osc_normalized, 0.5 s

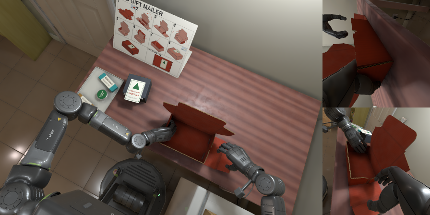R 423 -340 998, -5 16 -99, 63 77 9, 56, tips 15 12 124, 21 83 125, 4 83 125, -12 83 122, -28 85 109. L 462 -45 913, 75 16 -65, -17 98 4, 4, tips 16 -44 123, 22 -62 124, 5 -64 124, -12 -65 121, -28 -64 109. Base. Camera 273 -99 1870, 26 12 -96, 44 -90 1

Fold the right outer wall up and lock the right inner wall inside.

[-0.011, -0.453, -0.064, 0.055, 0.129, -0.524, -0.16, 0.000, 0.000, 0.000, 0.000, 0.000, 0.000, 0.000, 0.000, 0.000, 0.000, 0.000, 0.000, 0.000, 0.000, 0.000, 0.000, 0.000, 0.000, 0.000, 0.000, 0.000, 1.00, 0.000, 0.000, 0.000, 0.000, 0.000, 0.000, 0.000, 0.000, 0.000, 0.000, 0.000, 0.000, 0.000, 0.000, 0.000, 0.000, 0.000, 0.000]
